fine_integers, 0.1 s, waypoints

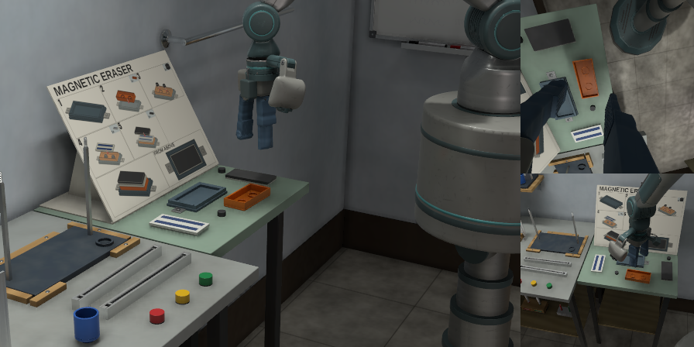R 278 437 145, -8 1 -100, -99 9 8, 62. Camera -1016 1556 691, 71 -61 -34, -65 -76 2
27763,43721,14543,20785,-22826,-1006,6200

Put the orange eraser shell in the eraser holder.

29609,43044,10398,23591,-19577,-943,6200
